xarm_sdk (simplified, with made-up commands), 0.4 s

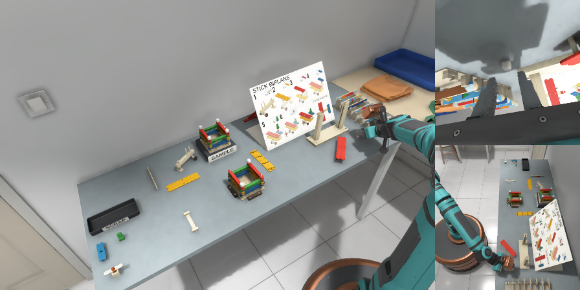R 359 -599 44, 58 -45 -68, 61 79 0, 32. Base. Camera 214 519 902, 51 -53 -67, -77 -63 -9
arm.set_servo_cartesian([358.7, -599.1, 43.8, -179.9, 47.0, 142.3])
arm.set_gripper_position(248)
base.move(0.0, 0.0, 0.0)

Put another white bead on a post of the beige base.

arm.set_servo_cartesian([365.0, -602.9, 33.9, -179.9, 46.9, 142.3])
base.move(0.2, 0.1, 0.0)
